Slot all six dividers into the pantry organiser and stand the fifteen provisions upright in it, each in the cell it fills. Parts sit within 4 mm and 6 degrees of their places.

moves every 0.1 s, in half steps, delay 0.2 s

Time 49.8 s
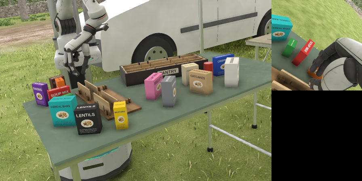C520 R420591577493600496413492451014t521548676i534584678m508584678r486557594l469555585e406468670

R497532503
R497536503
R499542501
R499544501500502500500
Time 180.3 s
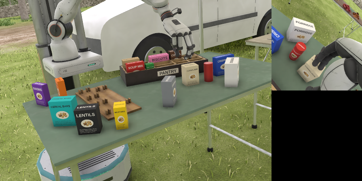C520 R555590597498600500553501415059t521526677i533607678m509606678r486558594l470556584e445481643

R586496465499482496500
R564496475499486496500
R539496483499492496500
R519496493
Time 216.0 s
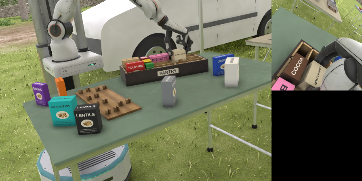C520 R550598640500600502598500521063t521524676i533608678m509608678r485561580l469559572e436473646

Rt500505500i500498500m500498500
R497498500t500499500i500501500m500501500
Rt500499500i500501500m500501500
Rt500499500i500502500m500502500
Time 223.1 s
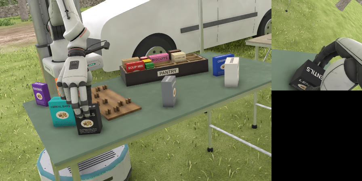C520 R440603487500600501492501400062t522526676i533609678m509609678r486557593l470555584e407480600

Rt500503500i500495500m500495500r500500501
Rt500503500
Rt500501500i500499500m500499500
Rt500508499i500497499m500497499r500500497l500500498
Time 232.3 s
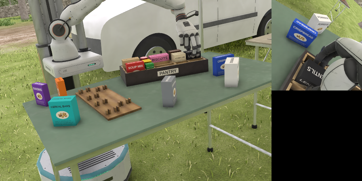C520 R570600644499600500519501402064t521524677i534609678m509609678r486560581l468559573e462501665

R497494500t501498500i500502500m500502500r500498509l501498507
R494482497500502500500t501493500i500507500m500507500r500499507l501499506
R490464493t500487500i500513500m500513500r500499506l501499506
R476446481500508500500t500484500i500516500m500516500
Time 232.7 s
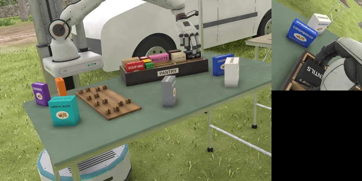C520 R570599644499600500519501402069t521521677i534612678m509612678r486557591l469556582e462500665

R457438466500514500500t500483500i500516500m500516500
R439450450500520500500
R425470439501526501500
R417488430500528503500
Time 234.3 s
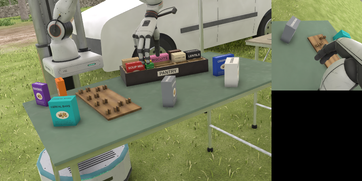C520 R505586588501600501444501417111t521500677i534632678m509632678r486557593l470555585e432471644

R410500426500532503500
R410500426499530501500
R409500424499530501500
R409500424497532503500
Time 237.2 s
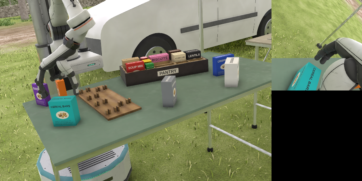C520 R412591510500600501401500515111t521500677i534632678m509632678r486557593l470555585e410484597

hold
R497502503
R497508503
R498516504
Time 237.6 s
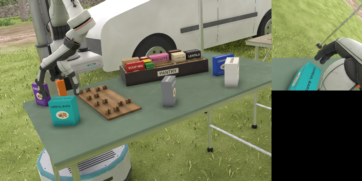C520 R412591510500600501401500515111t521500677i534632678m509632678r486557593l470555585e410484597

R500524503499500499500t500502500i500498500m500498500
R500526503t500501500i500499500m500499499
R499524501t500508501i500496501m500496500r500500498l500501498
R499518501t500503500i500498500m500498500r500500501l501500500
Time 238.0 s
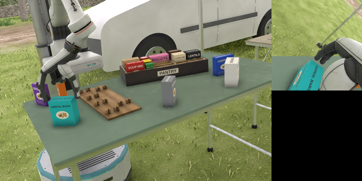C520 R412596510500600500401500515109t521501677i534631678m509631678r486557593l470555585e411486596

R499510501t500505500i500497500m500497500r500500499l500500499
R499504501t500498499i500501499m500500499r500500501l500500501
Rt500502500i500499500m500498500
Rt500498500i500501500m500501500
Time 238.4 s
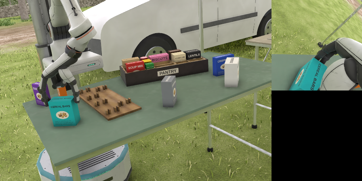C520 R412599510500600500401500515101t522506677i534628678m509628678r486557593l470555584e411487595

Rt500502500i500497500m500497500
Rt500504500i500496500m500495500
Rt500504500i500496500
Rt500499500i500495500m500495500
Ri500495500m500500501
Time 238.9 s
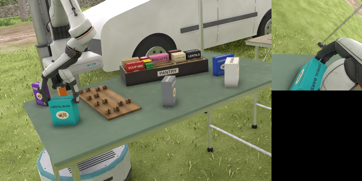C520 R412599510501600500401500515096t522508677i533625678m509624678r486557593l470556584e411487595

Ri500495500m500501500
Rt500503500i500499500m500498500
Rt500512500i500497500m500494499r499500497l501500498
Rt501519500i499494500m500491499r500500496l501501496
Rt501520500i499492500m500491499r500500496
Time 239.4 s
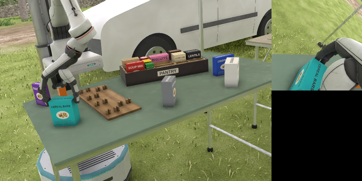C520 R412599510501600500401501515094t522507677i534622678m509622678r486557593l470556584e411487595

R499496501t501520500i499489500m500489499r500500496l501501496
R499490501t500518499r500500496l501501497
R501482504r500501496l500501497
R508466517t500519499r500501496l500501497
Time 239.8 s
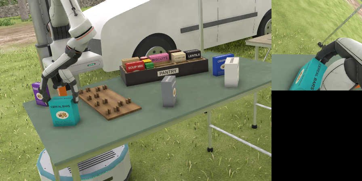C520 R412599510501600500401500515090t522510677i533621678m509621678r486557587l470557579e411487595

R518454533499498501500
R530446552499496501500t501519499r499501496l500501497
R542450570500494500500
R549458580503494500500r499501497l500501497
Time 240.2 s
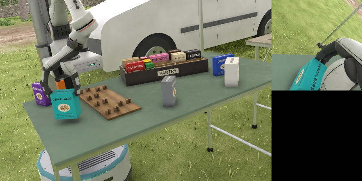C520 R416590517500600499401500513089t521510677i533620678m509621678r486558583l469558575e411480602

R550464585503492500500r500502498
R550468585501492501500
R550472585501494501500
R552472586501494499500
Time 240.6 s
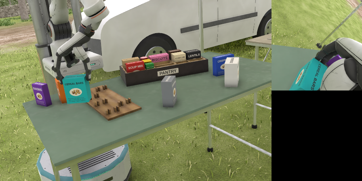C520 R427582534500600499400500507089t521510677i533620678m509621678r486560580l469559573e412471616

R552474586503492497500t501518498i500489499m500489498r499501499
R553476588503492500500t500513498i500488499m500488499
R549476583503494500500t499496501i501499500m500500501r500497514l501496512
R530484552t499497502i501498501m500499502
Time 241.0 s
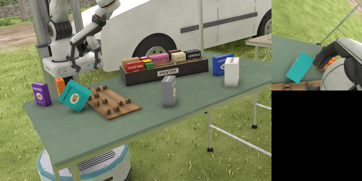C520 R439576553500600499400500502052t523533675i533606677m509606676r485560579l469560572e411465628

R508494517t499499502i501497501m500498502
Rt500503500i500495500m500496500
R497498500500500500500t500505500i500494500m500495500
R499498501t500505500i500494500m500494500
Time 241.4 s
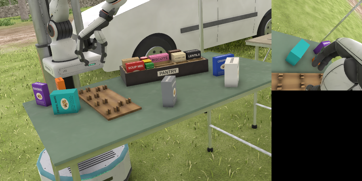C520 R443574560500600499400500500050t521532677i534602678m509603678r486557593l470555584e411464631

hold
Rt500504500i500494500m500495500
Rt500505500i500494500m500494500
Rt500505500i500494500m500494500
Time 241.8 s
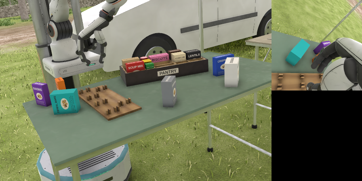C520 R443574560500600499400500500038t522537677i534595678m509597678r486557593l470555584e411464631

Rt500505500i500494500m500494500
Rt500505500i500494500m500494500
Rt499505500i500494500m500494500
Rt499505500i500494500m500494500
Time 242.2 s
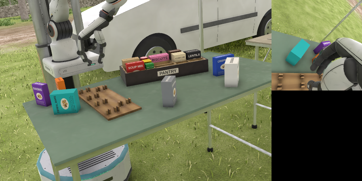C520 R443574560500600499400500500024t522543677i534587678m509589678r486557593l470555584e411464631

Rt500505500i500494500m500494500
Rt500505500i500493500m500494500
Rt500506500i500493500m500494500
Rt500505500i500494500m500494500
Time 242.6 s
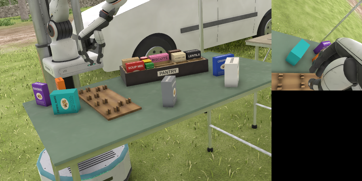C520 R443574560500600499400500500010t521549677i534580679m509581678r486557593l470555584e411464631

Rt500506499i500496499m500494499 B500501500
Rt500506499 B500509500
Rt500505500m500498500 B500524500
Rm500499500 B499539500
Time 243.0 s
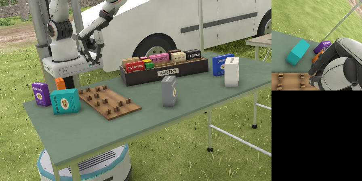C520 R444574560500600499400500500000t521556676i534573678m509574678r486557593l470555584e412464632

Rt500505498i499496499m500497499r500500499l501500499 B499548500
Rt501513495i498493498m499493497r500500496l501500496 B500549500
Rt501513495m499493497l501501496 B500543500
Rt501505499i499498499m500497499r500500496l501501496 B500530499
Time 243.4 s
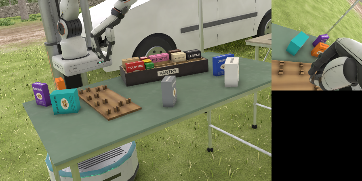C520 R461574570500600499400500500000t521559676i534572678m509573678r486557592l470555583e429464642

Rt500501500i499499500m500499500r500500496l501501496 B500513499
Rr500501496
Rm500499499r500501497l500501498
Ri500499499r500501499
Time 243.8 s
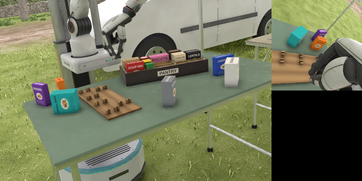C520 R467574574499600499400499500000t521558676i533573678m509572678r486557586l470557578e436464645

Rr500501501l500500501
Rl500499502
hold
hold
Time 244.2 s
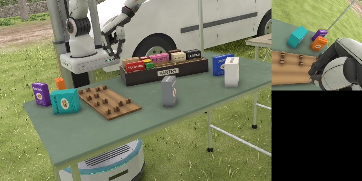C520 R467574574500600499400500500000t521558676i534573678m509573678r486559587l470557579e436464645

R485502495500508494500t500500499i500501500m500502500
R466504488500520489500t500486501i501510501m501516502r500499502l501500502
R441508476502536482500t500471502i502535503m501533502r500498504l501499504
R422514467503548477500t500465501i500533501m500536500r500498505l500499505
R409516462506556472500t500474499i499521499r500500503l500500503
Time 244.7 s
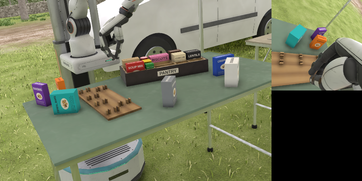C520 R463575572505600499401505511008t521551677i534579678m509582679r486558588l470556580e432463644

R406516459509558469500i499512498m499511499r500500503l500500502
R403516459512558469500
R405518461516556471500
R406518459519556471500
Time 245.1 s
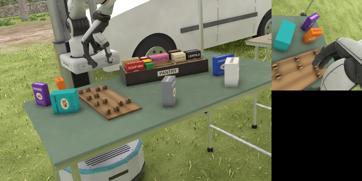C520 R445579563526596498418523552071t521520677i534611679m509613678r486557593l470556584e422464637

R406520459522554471500
R406522459525554471500
R409520462526550470500
R410520464529548470500
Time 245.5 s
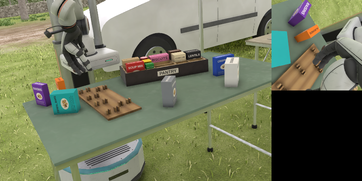C520 R425583554547588497454527585074t521519676i534614678m509614678r486557594l470555585e410472621

R417520465529544472500
R430520470526536475500
R441516476522530479500
R459510483517520486500
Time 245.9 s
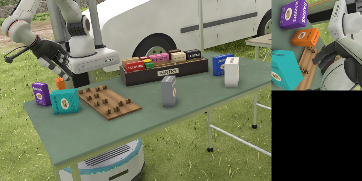C520 R407587545564577496492511599074t521519676i534614678m509614678r486557594l470555585e393488605

R478506491512512492500
R494502497
hold
hold
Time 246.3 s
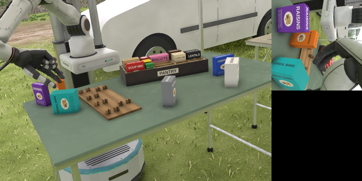C520 R399589542571570496507499600074t521519676i534614678m509614678r486557594l470555585e386497600

hold
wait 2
R501498504
hold
hold
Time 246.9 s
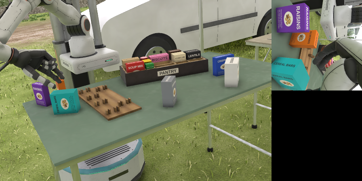C520 R400589542571570496507500600074t521519676i534614678m509614678r486557594l470555585e386497600

hold
R500504503
R500510503
R503522503
R503530503
